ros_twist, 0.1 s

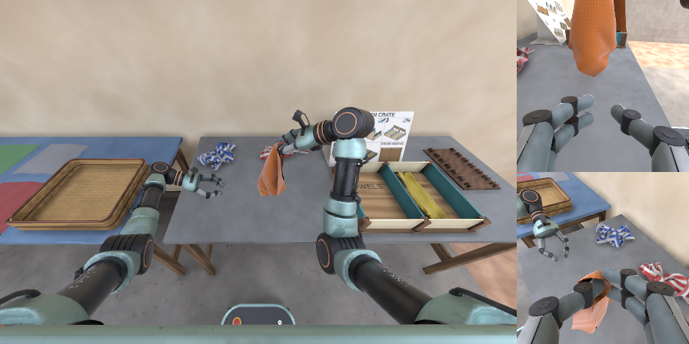R 585 -76 360, 47 60 -65, 84 -53 12, 0, tips 0 -6 142, 12 8 144, -12 9 145. L 571 167 136, -1 -91 -41, -100 0 0, 19, tips 0 18 146, 12 -18 146, -12 -18 147. Base. Head 0 48. Camera 131 0 732, 67 0 -74, 0 -100 0

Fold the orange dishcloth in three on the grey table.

right_twist: {linear: {x: 0.000, y: 0.000, z: 0.000}, angular: {x: 0.00, y: 0.00, z: 0.00}}
right_gripper: {position: 0.000}
right_thumb: {thumb_x: 0.000, thumb_y: 0.000, thumb_z: 0.000}
right_index: {index_x: 0.000, index_y: 0.000, index_z: 0.000}
right_middle: {middle_x: 0.000, middle_y: 0.000, middle_z: 0.000}
left_twist: {linear: {x: 0.000, y: 0.000, z: 0.000}, angular: {x: 0.00, y: 0.00, z: 0.00}}
left_gripper: {position: 0.019}
left_thumb: {thumb_x: 0.000, thumb_y: 0.000, thumb_z: 0.000}
left_index: {index_x: 0.000, index_y: 0.000, index_z: 0.000}
left_middle: {middle_x: 0.000, middle_y: 0.000, middle_z: 0.000}
cmd_vel: {linear: {x: 0.000, y: 0.000}, angular: {z: 0.00}}
head: {pan: 0.00, tilt: 0.00}
